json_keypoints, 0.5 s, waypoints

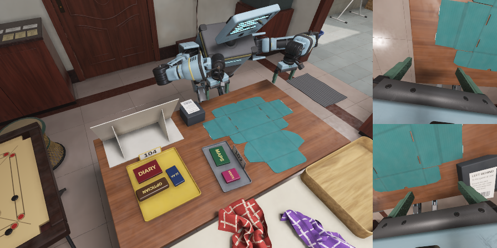R 452 -202 158, 0 8 -100, 9 -99 -8, 110. L 429 254 144, 0 0 -100, 0 -100 0, 110. Base. Camera 1304 -646 916, -66 20 -73, 30 95 -2
{"right": {"points": [452.3, -210.9, 277.7, 445.9, -137.2, 163.1, 458.0, -266.2, 153.1]}, "left": {"points": [429.1, 254.6, 263.6, 429.1, 189.5, 143.6, 429.0, 319.5, 143.5]}, "base": [0.0, 0.0, 0.000]}

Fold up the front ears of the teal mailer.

{"right": {"points": [452.3, -211.0, 187.7, 448.9, -170.0, 70.5, 454.9, -233.4, 65.6]}, "left": {"points": [426.9, 181.8, 193.6, 427.0, 149.5, 73.6, 426.9, 213.9, 73.6]}, "base": [0.4, 0.5, 0.000]}
